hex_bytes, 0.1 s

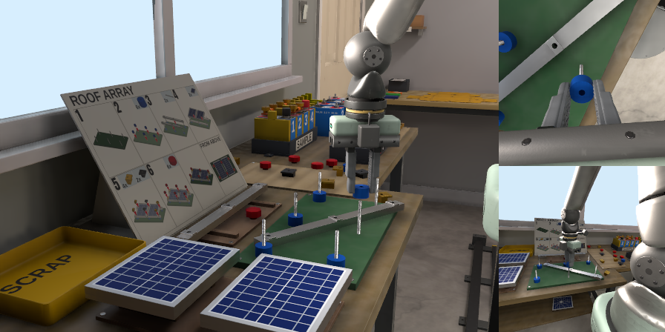R 194 274 895, 0 100 0, 100 0 2, 25. Base. Camera 1197, 0 26 97, 100 1 0

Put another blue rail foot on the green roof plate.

80580080E800800800DC6800800800
